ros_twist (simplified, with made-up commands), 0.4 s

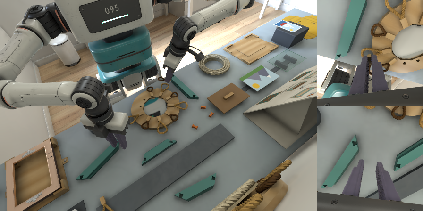R 483 -152 887, 5 -4 -100, 58 81 0, 27. L 270 137 888, -23 -19 -95, 65 -76 -1, 8. Base. Camera 786 -62 1420, -59 15 -79, 39 92 -11

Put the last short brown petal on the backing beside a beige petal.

right_twist: {linear: {x: 0.198, y: -0.179, z: 0.000}, angular: {x: -0.01, y: 0.00, z: 1.16}}
right_gripper: {position: 0.027}
left_twist: {linear: {x: 0.069, y: -0.253, z: -0.002}, angular: {x: -0.10, y: 0.09, z: 0.67}}
left_gripper: {position: 0.006}
cmd_vel: {linear: {x: 0.000, y: 0.000}, angular: {z: 0.000}}
